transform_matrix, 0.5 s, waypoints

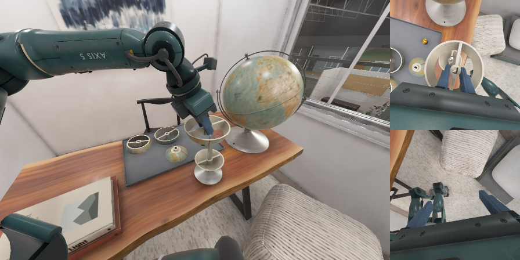R 278 -371 1011, 0 0 -100, 0 -100 0, 110. L 415 52 1001, 28 -32 -90, -75 -67 1, 23. Base. Head 12 35. Camera 116 18 1201, 80 17 -57, 21 -98 0
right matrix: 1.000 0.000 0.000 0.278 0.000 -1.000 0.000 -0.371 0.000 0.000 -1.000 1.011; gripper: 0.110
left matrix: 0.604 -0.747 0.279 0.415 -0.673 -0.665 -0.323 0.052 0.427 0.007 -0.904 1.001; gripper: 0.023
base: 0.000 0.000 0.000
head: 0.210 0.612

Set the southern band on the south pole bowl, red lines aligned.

left matrix: 0.578 -0.771 0.268 0.414 -0.693 -0.637 -0.338 0.045 0.431 0.010 -0.902 1.001; gripper: 0.000
